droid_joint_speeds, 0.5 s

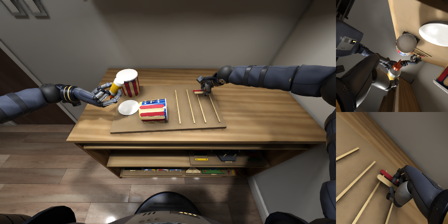R joints 99 35 -121 80 70 -37 52, 685 -197 37, 3 0 -100, 99 17 3, 4, tips 18 33 106, 19 60 108, 6 43 71, -10 40 63, -21 39 56. L joints 89 74 -106 97 0 60 -39, 522 226 192, 64 -75 15, 67 64 38, 29, tips 15 -23 125, 24 -67 125, 6 -69 126, -10 -43 55, -22 -42 50. Torso joints 633. Base. Head 1 50. Camera 128 2 520, 64 1 -77, 2 -100 0

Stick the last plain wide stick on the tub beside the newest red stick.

[0.35, -0.02, 0.05, 0.50, 0.03, -0.43, 0.35, 1.00, 0.000, 0.000, 0.000, 0.000, 0.000, 0.000, 0.000, 0.000, -0.010, 0.000, 0.002, -0.009, -0.002, 0.001, -0.006, 0.00, 0.00, 0.00, 0.00, 0.00, 0.00, 0.00, 0.85, 0.000, 0.000, 0.000, 0.000, 0.000, 0.000, 0.000, 0.000, 0.000, 0.000, 0.000, 0.000, 0.000, 0.000, 0.000, 0.001, 0.000, 0.000, 0.000, 0.00, 0.00]
